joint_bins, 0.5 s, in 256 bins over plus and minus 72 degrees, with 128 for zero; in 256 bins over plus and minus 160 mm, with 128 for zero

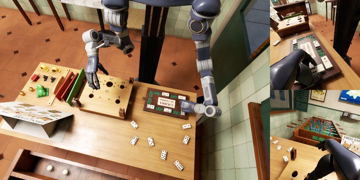R joints 14 -13 41 138 57 -91 -11, 330 -271 1054, 30 40 -87, 95 -23 22, 96, tips 15 -12 123, 21 106 124, 4 106 125, -13 107 122, -28 104 102. L joints 60 28 -61 66 57 -111 -92, 312 256 811, -43 5 -90, 14 99 -1, 12, tips 16 -29 124, 16 -65 126, 6 -45 63, -10 -43 56, -22 -42 51. Torso joints 671. Base. Camera 776 -63 1789, -48 -3 -88, -9 100 2

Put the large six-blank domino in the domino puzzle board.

128 128 128 128 128 128 128 255 128 128 128 128 128 128 128 128 128 128 128 128 128 128 128 128 128 128 128 128 128 128 125 128 150 127 128 106 127 128 129 133 128 130 134 128 131 131 128 128 128 128
